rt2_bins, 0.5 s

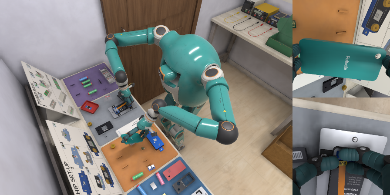R 400 -91 16, -5 6 -100, -24 97 7, 4, tips 0 -12 129, 12 5 129, -12 13 131. L 516 217 129, 61 -4 -79, 79 8 61, 120, tips 0 70 145, 12 -66 147, -12 -68 147. Base. Camera 691 628 1008, -33 -54 -78, -85 53 0

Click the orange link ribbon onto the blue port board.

0 128 128 128 128 128 128 231 128 121 130 128 132 128 128 138 131 128 128 128 128 128 128 44 128 128 128 128 128 128 128 128 128 128 128 128
